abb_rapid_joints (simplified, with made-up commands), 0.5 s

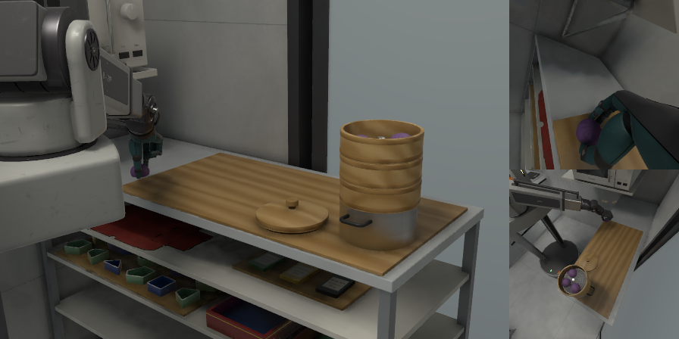R joints -49 71 93 12 -30 -11, 453 529 56, -2 10 -99, 60 80 7, 40, tips 15 18 122, 24 73 123, 6 73 122, -8 30 74, -18 31 66. Torso joints 697. Base. Camera -195 -826 523, 57 76 -31, 79 -61 -2
MoveAbsJ [-49.2,70.6,92.9,12.4,-30.2,-10.9], v10, fine, tool0;
g_MoveTo 40.2;
Set_thumb [15.2,18.0,121.6];
Set_index [23.5,73.4,122.7];
Set_middle [6.2,73.2,122.4];
Set_ring [-8.0,30.0,73.7];
Set_little [-17.7,31.4,66.3];
Set_torso [696.5];
Set_base [0.0,0.0,0.0];

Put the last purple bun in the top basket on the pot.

MoveAbsJ [-49.2,71.6,89.7,12.0,-31.2,-10.5], v30, fine, tool0;
g_MoveTo 38.1;
Set_thumb [15.2,19.8,121.4];
Set_index [23.5,72.3,122.3];
Set_middle [6.2,72.8,122.2];
Set_ring [-9.0,30.3,73.9];
Set_little [-17.6,31.3,67.9];
Set_base [0.0,0.1,0.0];
